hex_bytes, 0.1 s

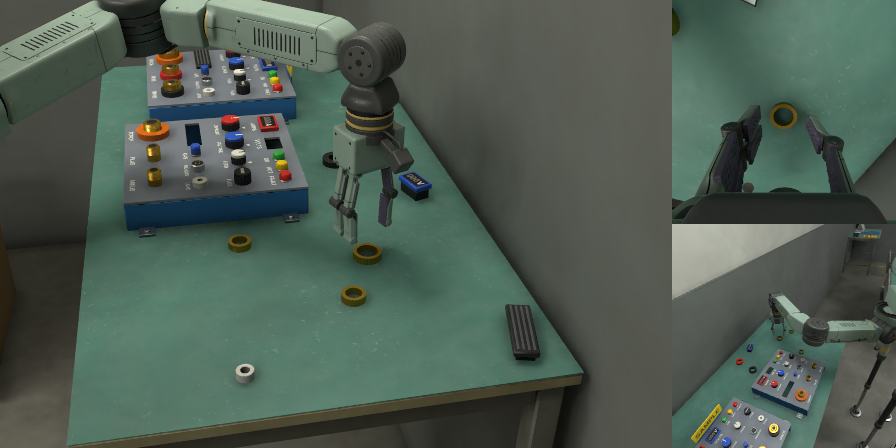R 48 606 999, 0 100 0, 84 0 55, 56. Base. Camera 664, 0 52 85, 100 -1 0

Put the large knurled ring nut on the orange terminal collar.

7F380A8387FD800787889800800800
